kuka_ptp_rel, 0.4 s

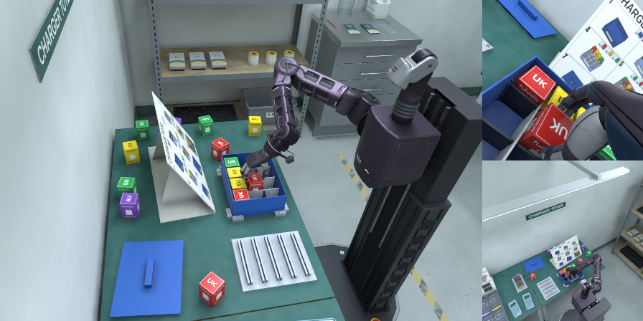R joints 106 46 -123 133 42 -68 101, 449 -120 94, 3 1 -100, 100 1 3, 47, tips 13 9 104, 20 68 105, 6 68 105, -8 36 47, -18 35 43. Torso joints 614. Base. Camera 737 810 998, -19 -74 -65, -98 20 6

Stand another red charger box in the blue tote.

PTP_REL {A1 -0.78, A2 -0.11, A3 -0.10, A4 -0.25, A5 -0.83, A6 0.04, A7 0.26}
GRIP(61.7)
SET_thumb({thumb_x -0.2, thumb_y -15.7, thumb_z 0.1})
SET_index({index_x 0.1, index_y 12.9, index_z 0.1})
SET_middle({middle_x 0.1, middle_y 13.0, middle_z 0.3})
SET_ring({ring_x 0.2, ring_y -0.5, ring_z 3.4})
SET_little({little_x -0.3, little_y -2.0, little_z 1.9})
